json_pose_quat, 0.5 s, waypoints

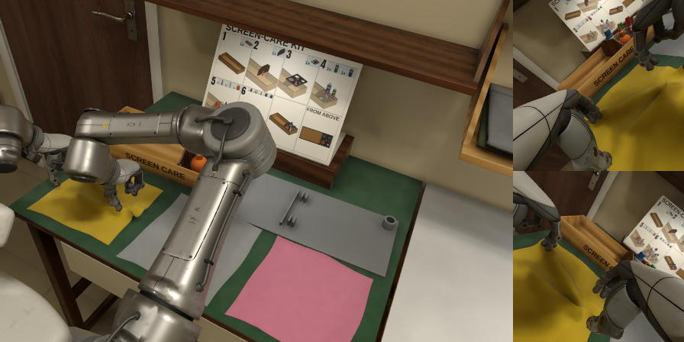R 511 101 52, 1 0 -100, 100 5 1, 42, tips 14 21 134, 27 80 136, 7 80 135, -11 43 71. L 530 285 34, 0 0 -100, -97 24 0, 61, tips 12 -12 134, 26 -89 136, 7 -90 136, -11 -43 71. Base. Camera -63 -428 800, 72 24 -65, 39 -92 9
{"right": {"position": [0.511, 0.101, 0.052], "rotation": [0.002, 0.689, 0.725, 0.003], "gripper": 0.042, "thumb": [0.014, 0.021, 0.134], "index": [0.027, 0.080, 0.136], "middle": [0.007, 0.080, 0.135], "ring": [-0.011, 0.043, 0.071]}, "left": {"position": [0.530, 0.285, 0.034], "rotation": [0.000, 0.617, -0.787, -0.002], "gripper": 0.061, "thumb": [0.012, -0.012, 0.134], "index": [0.026, -0.089, 0.136], "middle": [0.007, -0.090, 0.136], "ring": [-0.011, -0.043, 0.071]}, "base": [0.000, 0.000, 0.000]}

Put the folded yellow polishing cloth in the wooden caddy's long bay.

{"right": {"position": [0.509, 0.100, 0.017], "rotation": [0.006, 0.695, 0.719, 0.005], "gripper": 0.043, "index": [0.026, 0.081, 0.135], "middle": [0.007, 0.081, 0.135]}}
